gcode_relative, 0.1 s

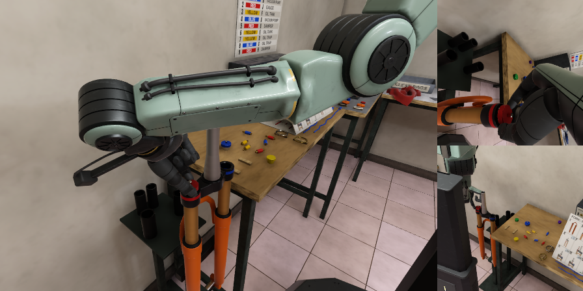R 520 203 305, -40 -29 -87, 58 -81 0, 17, tips 18 31 148, 20 81 150, 8 54 76, -13 50 68. Base. Camera 300 551 622, 35 -80 -48, -91 -42 3

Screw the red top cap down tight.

G91 G1 X0.4 Y-0.4 Z0.0 A-0.1 B-0.2 C-4.2 S2.0
M100 (thumb) 0.1 -1.0 0.5
M100 (index) -0.2 1.2 0.5
